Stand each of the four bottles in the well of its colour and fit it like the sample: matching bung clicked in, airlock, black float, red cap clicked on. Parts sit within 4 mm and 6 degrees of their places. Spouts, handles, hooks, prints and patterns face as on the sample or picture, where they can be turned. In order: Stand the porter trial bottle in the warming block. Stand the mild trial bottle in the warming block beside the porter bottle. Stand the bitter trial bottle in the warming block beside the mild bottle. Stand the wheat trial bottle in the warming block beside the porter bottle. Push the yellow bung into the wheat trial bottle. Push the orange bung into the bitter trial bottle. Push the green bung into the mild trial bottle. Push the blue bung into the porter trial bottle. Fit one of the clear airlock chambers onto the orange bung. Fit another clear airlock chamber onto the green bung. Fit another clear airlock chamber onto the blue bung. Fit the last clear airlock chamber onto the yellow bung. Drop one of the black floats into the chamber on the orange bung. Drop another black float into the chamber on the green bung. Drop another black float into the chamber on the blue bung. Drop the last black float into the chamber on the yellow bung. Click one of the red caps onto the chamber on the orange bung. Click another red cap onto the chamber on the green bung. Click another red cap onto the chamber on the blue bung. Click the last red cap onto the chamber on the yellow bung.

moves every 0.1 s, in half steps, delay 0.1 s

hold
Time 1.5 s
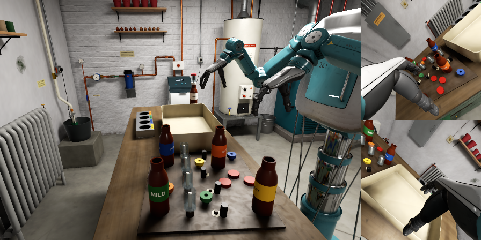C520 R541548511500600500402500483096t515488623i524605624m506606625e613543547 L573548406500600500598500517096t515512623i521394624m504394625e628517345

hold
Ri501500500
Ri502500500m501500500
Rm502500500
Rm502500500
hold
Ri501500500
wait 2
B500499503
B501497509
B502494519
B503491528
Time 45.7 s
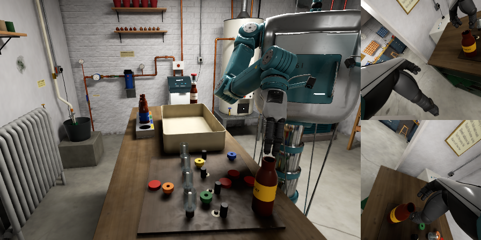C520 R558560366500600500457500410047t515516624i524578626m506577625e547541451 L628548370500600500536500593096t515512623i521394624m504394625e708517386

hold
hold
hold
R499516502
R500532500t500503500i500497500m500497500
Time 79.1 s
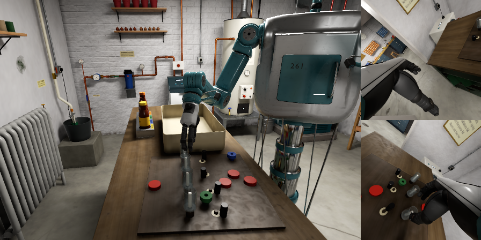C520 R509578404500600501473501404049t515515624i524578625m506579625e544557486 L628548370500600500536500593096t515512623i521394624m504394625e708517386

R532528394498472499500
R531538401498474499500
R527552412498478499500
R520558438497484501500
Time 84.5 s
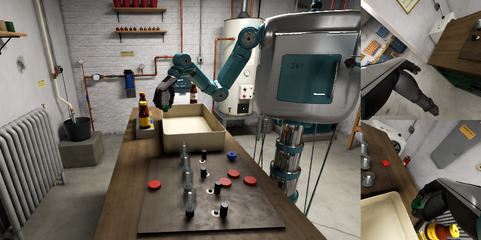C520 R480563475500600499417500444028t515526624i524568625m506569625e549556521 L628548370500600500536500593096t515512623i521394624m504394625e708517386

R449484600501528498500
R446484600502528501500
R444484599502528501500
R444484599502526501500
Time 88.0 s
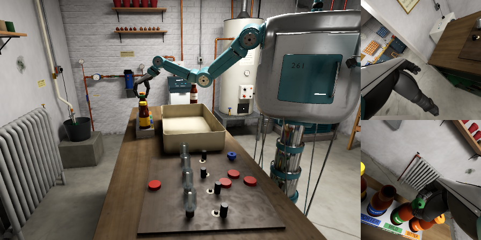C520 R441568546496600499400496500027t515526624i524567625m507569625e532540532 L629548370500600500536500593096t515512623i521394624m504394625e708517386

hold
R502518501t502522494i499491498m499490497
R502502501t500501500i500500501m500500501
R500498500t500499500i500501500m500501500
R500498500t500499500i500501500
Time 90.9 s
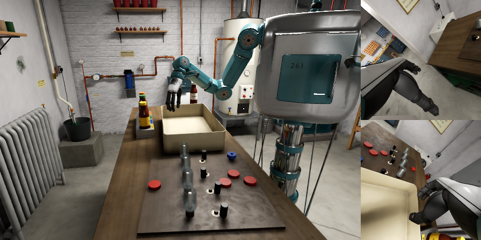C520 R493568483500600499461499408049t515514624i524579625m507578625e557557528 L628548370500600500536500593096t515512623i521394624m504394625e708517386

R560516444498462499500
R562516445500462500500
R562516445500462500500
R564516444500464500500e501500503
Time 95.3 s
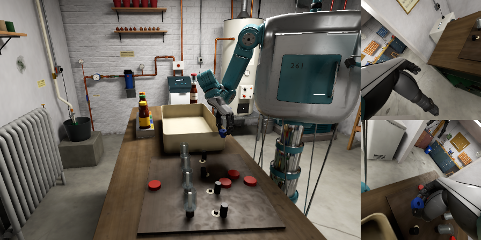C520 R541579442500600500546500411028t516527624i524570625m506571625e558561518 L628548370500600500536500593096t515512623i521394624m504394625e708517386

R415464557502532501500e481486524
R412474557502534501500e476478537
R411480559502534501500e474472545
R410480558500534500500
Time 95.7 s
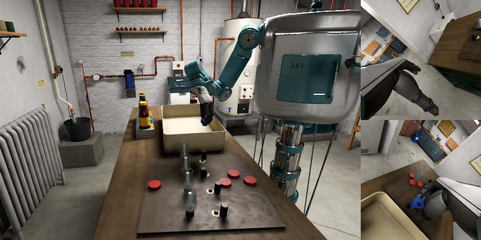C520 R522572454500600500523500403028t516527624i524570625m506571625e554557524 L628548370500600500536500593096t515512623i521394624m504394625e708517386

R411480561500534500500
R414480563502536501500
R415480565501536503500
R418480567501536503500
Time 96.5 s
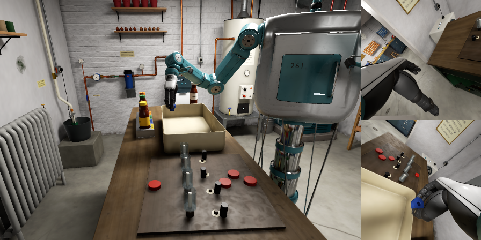C520 R487563481501600499472500404028t516527624i524570625m506571625e546549533 L628548370500600500536500593096t515512623i521394624m504394625e708517386

R425478576502534501500
R426478578502534501500
R428480579502532501500
R430480580502532501500
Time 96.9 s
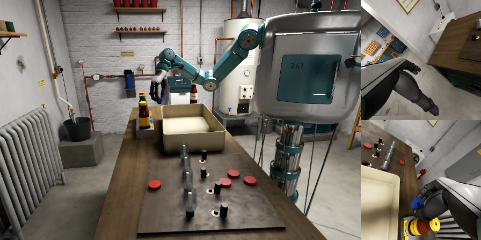C520 R471558498501600500449500414028t516527624i524570625m506571625e541545535 L628548370500600500536500593096t515512623i521394624m504394625e708517386

R430480580502530501500
R430484580501528503500
R431488581501528503500t501523493
R433498578502524501500
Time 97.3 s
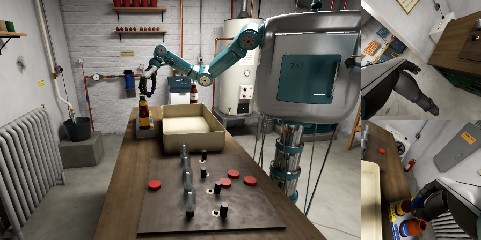C520 R456555514500600499432500427028t516527624i524570625m506571625e534538537 L628548370500600500536500593096t515512623i521394624m504394625e708517386

R440510570502520501500
R460526544502512501500
R482534520
R495526504
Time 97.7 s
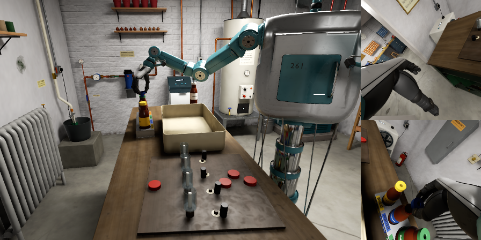C520 R445558526501600499424500435028t515527624i524570625m506571625e528532537 L628548371500600500536500593096t515512623i521394624m504394625e708517386

R500512500
hold
hold
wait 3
R504506497499500502500t504533486i498482495m499482493
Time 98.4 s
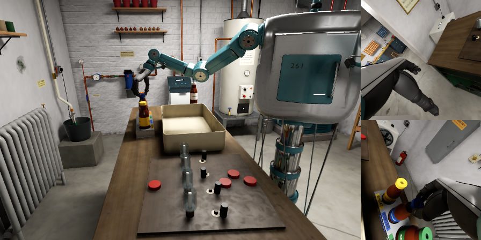C520 R445560527500600500424500435028t515527624i524570625m506571625e529532537 L628548370500600500536500593096t515512623i521394624m504394625e708517386

R506512497500500504500t504536484i498481494m499481492
R506514497500500504500t505538483i497480494m499479492
R503510499
R500512500i497479493
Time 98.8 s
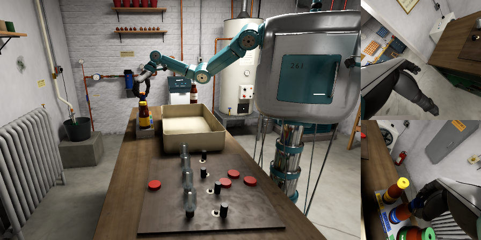C520 R446562526498600500424498435027t515528624i524569625m505570625e530535537 L628548370500600500536500593096t515512623i521394624m504394625e708517386

R500514500
R500516500t504538483
R500516500
R500518500
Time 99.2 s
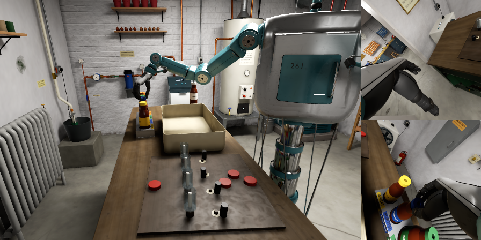C520 R446565526498600500424498435026t515528624i525568625m505569625e531536536 L628548370500600500536500593096t515512623i521394624m504394625e708517386

R500520500
R502524501
R502530501
R502538501
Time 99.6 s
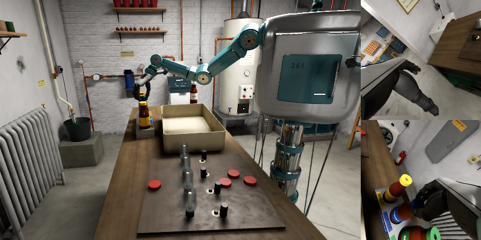C520 R446567526496600500424497435026t514527624i525568625m505569625e531536536 L628548370500600500536500593096t515512623i521394624m504394625e708517386

R501544503
Ri497481494m500481492
hold
hold
R502520501t503521494i498491498m501491498
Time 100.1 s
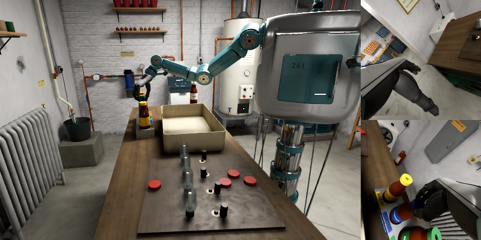C520 R446568526496600500424496435026t514527624i525567624m505568624e532537536 L629549370500600500536500593096t515512623i521394624m504394625e708517386

R502502501t500501500i499500500m500500501
R501498503t500499500i500501500m500501500
R502498501t500499500i500502500m500501500
R502496501t500499500i500502500m500502500
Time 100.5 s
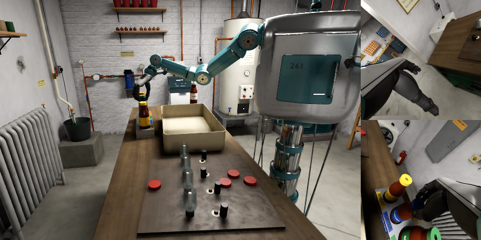C520 R446567526498600500424498435030t514524624i525569625m505571624e531536536 L628548370500600500536500593096t515512623i521394624m504394625e708517386

R502492501t500498500i500502500m500502500
R501476498t501490499i500509500m500509500
R506462489i499510500m501511500
R523462462t501493500i499507500
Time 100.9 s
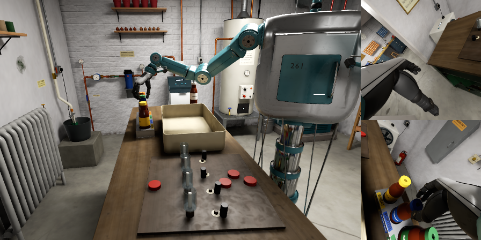C520 R446564526498600500424498435042t514519624i525575625m505577625e531536537 L628548370500600500536500593096t515512623i521394624m504394625e708517386

R539474432498498499500t501499500i499501500m501501500
R551488414498496499500m501497501
R555498407500496500500m501496501
R556506405501494498500
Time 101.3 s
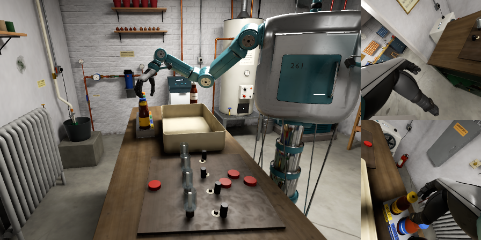C520 R455559512498600500425498434049t515515624i524579625m506580625e535540536 L628548370500600500536500593096t515512623i521394624m504394625e708517386

R556510405499494497500t500500501m500499500
R556512405498494499500
R556512405498494499500
R556512405499494497500
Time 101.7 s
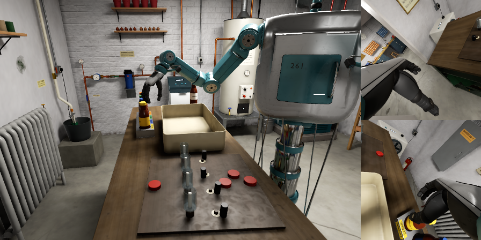C520 R467561492498600500427499431048t515515625i524578625m507578626e541547532 L628548370500600500536500593096t515512623i521394624m504394625e708517386

R554514404499494497500e514524466
R553514406498494499500e513524464
R555512407498494499500e510522465
R556512405498494499500e507518465
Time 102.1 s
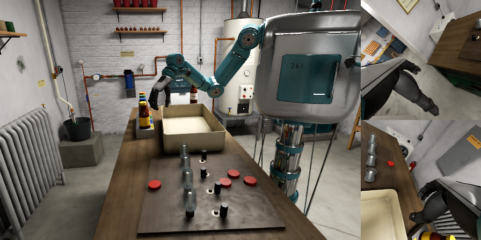C520 R478564472499600500430499429048t515515625i524578625m507578626e544552525 L628548370500600500536500593096t515512623i521394624m504394625e708517386

R556510405500494500500e505516462
R555512407501494498500
R555516407
R554522409498496499500
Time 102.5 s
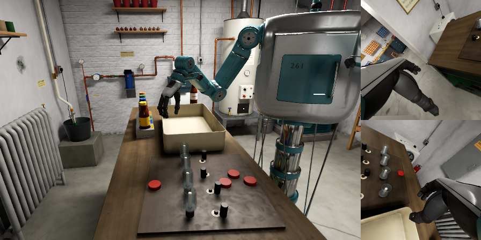C520 R490566452500600501433500426048t515515625i524578625m507578626e545556517 L628548370500600500536500593096t515512623i521394624m504394625e708517386

R553530410498494499500
R547542421
R537554436500496500500
R523554462
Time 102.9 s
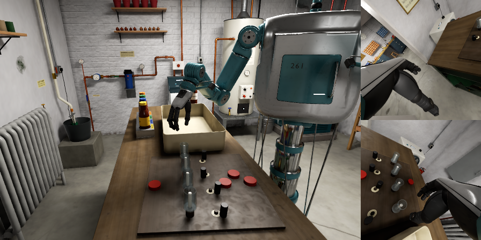C520 R501574434500600500435500424048t515515625i524578625m507578626e548559508 L628548370500600500536500593096t515512623i521394624m504394625e708517386

R510546485
R501528498
R499512502
hold
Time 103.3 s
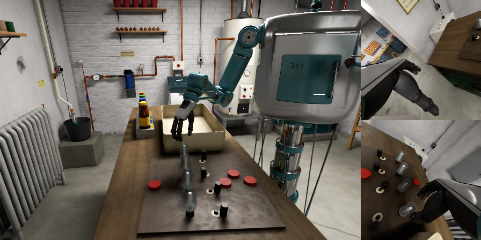C520 R503581431500600500436500423048t515515625i524578625m507578626e552561507 L628548371500600500536500593096t515512623i521394624m504394625e708517386

hold
R500500500
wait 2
R500514500
R500530500t500503500i500498501m500497500
R500540500i500499500m500498499
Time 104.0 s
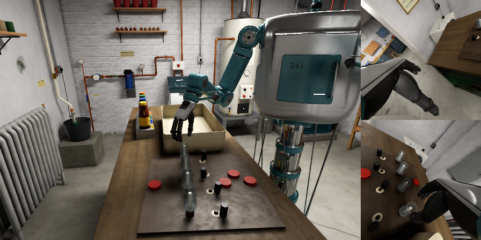C520 R503583431500600500436500423048t515515625i524578625m507578626e552561507 L628548370500600500536500593096t515512623i521394624m504394625e708517386

R500540500t500511499i499495500m500495499
R500534500t500501500i500499500m500499500
R500528500t500509498i500495499m500495499
R500516500t500497500i500499500m500500501
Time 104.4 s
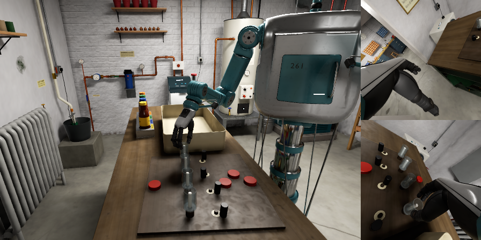C520 R503591431500600500436500423037t515522624i523575625m507574625e555562508 L628548370500600500536500593096t515512623i521394624m504394625e708517386

hold
hold
Rt500502500i500498500m500497500
Rt500505500i500496500m500494500
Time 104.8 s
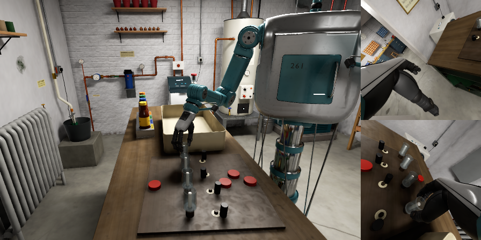C520 R503593431500600500436500423039t515520624i524574625m507574626e556562509 L628548370500600500536500593096t515512623i521394624m504394625e708517386

Ri500496500
Rt500504500i500496500m500494500
Rt500499500i500496500m500499499
Ri500496500
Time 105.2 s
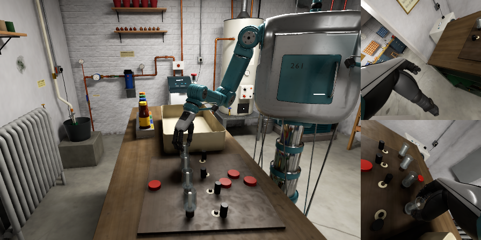C520 R503593431500600500436500423031t515523625i524569625m507569626e556562509 L628548370500600500536500593096t515512623i521394624m504394625e708517386

Rt500506499i500499500m500496499
Rt501516497i499496499m500492498
R500498500t501516497
R500486500t501517496i499494498m499491497
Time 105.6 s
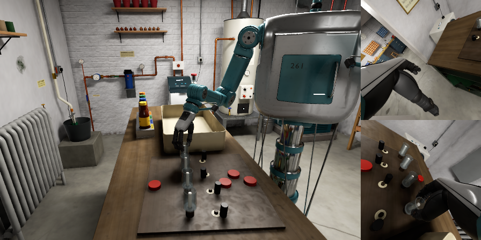C520 R503593431500600500436500423029t515525624i524568625m507568625e556562509 L628548370500600500536500593096t515512623i521394624m504394625e708517386

R500468500i499493498m499490497
R499444502500502500500t501517495
R495424504500506500500
R488410514500512500500
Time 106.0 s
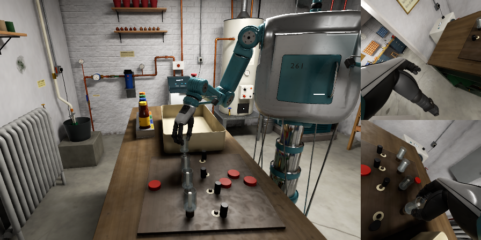C520 R503584431500600500435500424028t516525624i523568625m506568626e554561508 L628548370500600500536500593096t515512623i521394624m504394625e708517386

R476406528501518498500
R458416548501522498500t501518495i499492498m500490496
R445434564500524500500t501520495i499491498m500489496
R439456576500524500500t501521494m500488496
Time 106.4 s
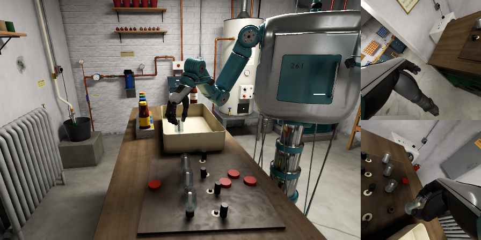C520 R496566439500600500425500434028t516525624i523568625m506568625e546559505 L628548370500600500536500593096t515512623i521394624m504394625e708517386

R435470583500526500500t501522493i499490497m500488495
R437478589500528500500
R442480591500528500500t502523493i499489497m500487495
R447480594502528501500
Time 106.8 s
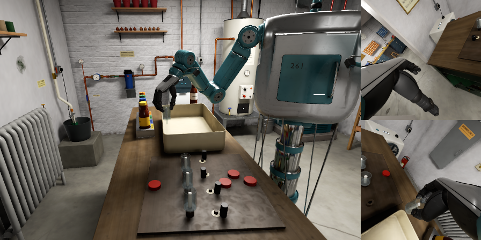C520 R483559456500600499414500449027t515525624i524568625m506567625e542556510 L628548370500600500536500593096t515512623i521394624m504394625e708517386

R450480598502530501500
R453480600502530501500
R456480599502530501500
R456480599502532501500
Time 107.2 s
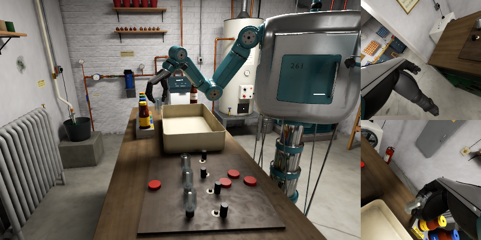C520 R472555477500600500405500468027t515525624i524567625m507567625e540554515 L628548370500600500536500593096t515512623i521394624m504394625e708517386

R458480600500532500500
R459480601500530500500
R461480602502530501500
R461478602502532501500
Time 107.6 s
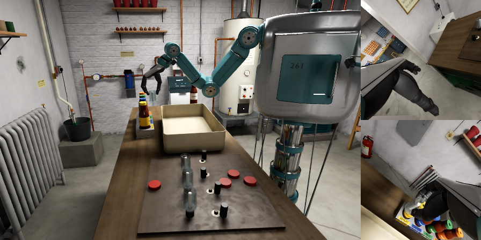C520 R463551498500600499400500490027t515525624i524567625m507567625e538551520 L628548370500600500536500593096t515512623i521394624m504394625e708517386

R461480602503532499500
R462480600502530501500
R462480600502528501500
R463480603500528500500
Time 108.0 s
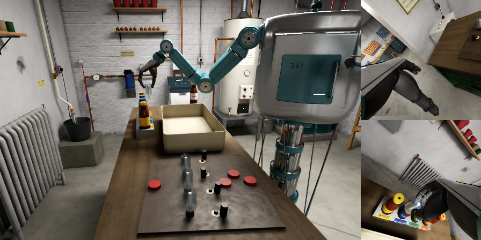C520 R455547519500600499401500513027t515525624i524567625m507567625e533546524 L628548370500600500536500593096t515512623i521394624m504394625e708517386

R463480603502528501500
R461480602502528501500
R461480602502526501500
R461482602502524501500
